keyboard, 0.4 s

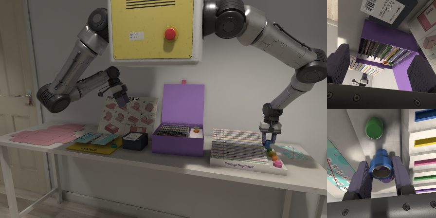R 577 374 993, 2 100 7, -96 0 28, 35. L -222 180 1065, 39 92 -1, 3 0 100, 94. Base. Camera 1253, 0 20 98, 100 0 0

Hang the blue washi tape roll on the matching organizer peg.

R> f3 x6
